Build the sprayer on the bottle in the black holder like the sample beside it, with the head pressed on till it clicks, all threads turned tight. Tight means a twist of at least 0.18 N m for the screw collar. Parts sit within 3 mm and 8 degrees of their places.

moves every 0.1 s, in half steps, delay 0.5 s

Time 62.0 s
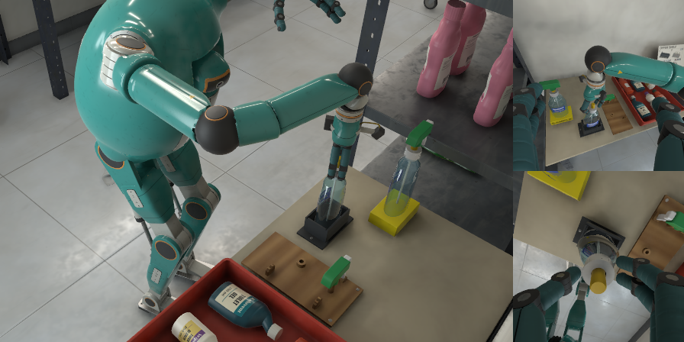C542 R558720494500600499490499401042t500470645i512529647m488529647e491672463 L537649532543543420413495451126t500575645i512426647m488426647e553633640

R500500500498392500500
R500500500500408500500
R500500500500430500500
R500500500500462500500
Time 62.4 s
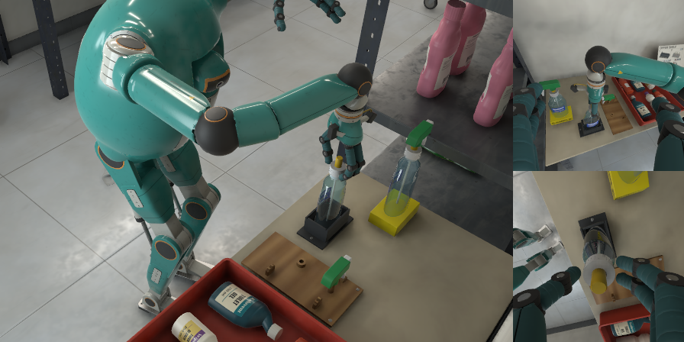C542 R558720494500600499566500425042t500470645i512529647m488529647e491672463 L537649532543543420413495451126t500575645i512426647m488426647e553633640

R500500500
hold
hold
Rt500505500i500495500m500495500
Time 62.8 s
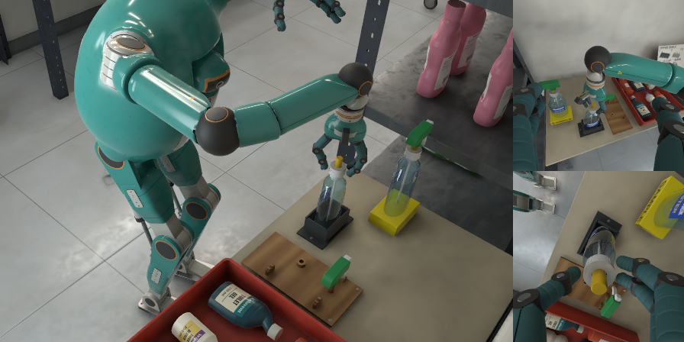C542 R558720494500600499599500485042t500470645i512529647m488529647e491673463 L537649532543543420413495451126t500575645i512426647m488426647e553633640

hold
Rt500505500i500495500m500495500
Rt500505500i500495500m500495500
Rt500505500i500495500m500495500
Rt500501500i500499500m500499500
